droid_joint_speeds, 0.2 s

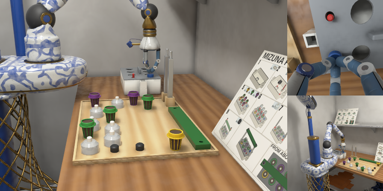R joints -34 40 -34 107 33 42 -72, 511 56 115, 2 1 -100, 61 79 2, 1, tips 0 -8 148, 9 5 147, -6 4 148. Torso joints 585. Base. Camera 278 -1319 394, 14 95 -28, 99 -15 0

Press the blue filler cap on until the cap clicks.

[0.04, 0.07, 0.05, -0.03, 0.04, -0.04, -0.02, 1.00, 0.000, 0.009, -0.004, -0.014, -0.007, -0.006, 0.015, -0.009, -0.007, 0.000, 0.000, 0.000, 0.00]
